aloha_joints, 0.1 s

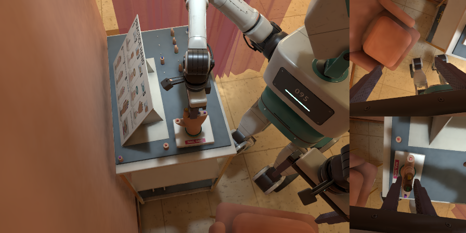R joints -39 141 56 104 -52 85 81, 415 -195 958, 0 1 -100, -48 -87 -1, 28. L joints 152 34 -122 91 139 -99 47, 395 194 1076, 0 0 -100, 0 -100 0, 128. Torso joints 217. Base. Camera 709 115 1742, -26 -37 -89, -80 59 -1
[2.658, 0.587, -2.127, 1.590, 2.418, -1.728, 0.814, 1.00, -0.674, 2.465, 0.983, 1.816, -0.915, 1.476, 1.408, 0.22, 0.217, 0.000, 0.000, 0.000]

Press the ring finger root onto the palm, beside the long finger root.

[2.658, 0.587, -2.127, 1.590, 2.418, -1.728, 0.814, 1.00, -0.662, 2.471, 0.988, 1.796, -0.899, 1.497, 1.399, 0.22, 0.217, 0.000, 0.000, 0.000]
